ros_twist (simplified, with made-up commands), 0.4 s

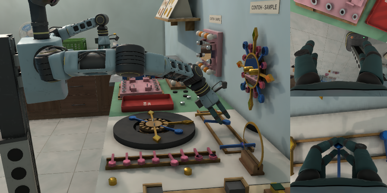R 692 -332 61, 54 -21 -82, -37 -93 0, 0, tips 19 -7 130, 19 6 130, -19 10 131, -19 -9 131. L 383 394 227, 0 0 -100, 0 -100 0, 112, tips 19 66 131, 19 -66 131, -19 -66 131, -19 66 131. Base. Camera 53 -1240 488, 31 90 -29, 94 -34 -4

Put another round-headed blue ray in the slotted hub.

right_twist: {linear: {x: -0.220, y: 0.036, z: 0.042}, angular: {x: 0.00, y: 0.00, z: -1.46}}
right_gripper: {position: 0.000}
right_thumb: {thumb_x: 0.000, thumb_y: -0.004, thumb_z: 0.004}
right_index: {index_x: 0.000, index_y: 0.008, index_z: 0.005}
right_middle: {middle_x: 0.000, middle_y: 0.008, middle_z: 0.005}
right_ring: {ring_x: 0.000, ring_y: -0.007, ring_z: 0.005}
left_twist: {linear: {x: 0.000, y: 0.000, z: 0.000}, angular: {x: 0.00, y: 0.00, z: 0.00}}
left_gripper: {position: 0.112}
left_thumb: {thumb_x: 0.000, thumb_y: 0.000, thumb_z: 0.000}
left_index: {index_x: 0.000, index_y: 0.000, index_z: 0.000}
left_middle: {middle_x: 0.000, middle_y: 0.000, middle_z: 0.000}
left_ring: {ring_x: 0.000, ring_y: 0.000, ring_z: 0.000}
cmd_vel: {linear: {x: 0.000, y: 0.000}, angular: {z: 0.000}}
